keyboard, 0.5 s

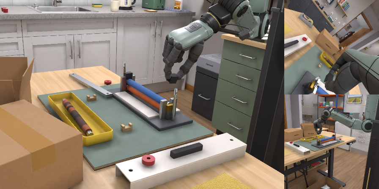R 107 257 849, -27 96 12, -84 -17 -51, 11, tips 19 35 149, 21 76 150, 8 54 76, -13 52 68. Base. Camera 421, 2 36 93, 100 -5 0

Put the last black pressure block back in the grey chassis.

> a1 f48 w1 x11
